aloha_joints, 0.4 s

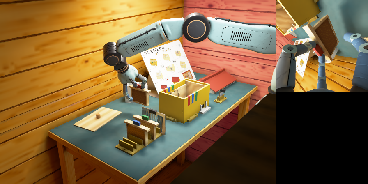R joints -16 67 42 -33 89 10, 620 43 158, -17 -59 -79, 94 14 -30, 61, tips 0 -25 146, 55 31 147, -24 13 148. Torso joints 314. Base. Camera 98 1192 663, 38 -84 -39, -92 -40 -3
[-0.277, 1.171, 0.740, -0.573, 1.547, 0.175, 0.43, 0.000, -0.025, 0.146, 0.055, 0.031, 0.147, -0.024, 0.013, 0.148, 0.314, 0.000, 0.000, 0.000]

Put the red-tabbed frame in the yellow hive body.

[-0.279, 0.844, 1.232, -0.595, 1.396, 0.258, 0.32, 0.000, -0.018, 0.143, 0.055, 0.031, 0.146, -0.017, 0.004, 0.145, 0.314, 0.000, 0.000, 0.000]
